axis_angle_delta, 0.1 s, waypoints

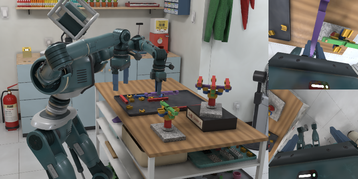R 378 -175 1143, 0 0 -100, 0 -100 0, 110. L 438 237 996, 0 1 -100, 60 -80 -1, 17. Base. Camera 885 -1493 1551, -31 91 -29, 95 33 2

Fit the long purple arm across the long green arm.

right position: 0.0 0.0 0.0; rotation: 0.84 0.54 0.02 0.1
left position: 2.7 -4.3 1.1; rotation: -0.78 -0.08 -0.62 0.5; gripper: 1.4
base: 0.0 0.0 0.0
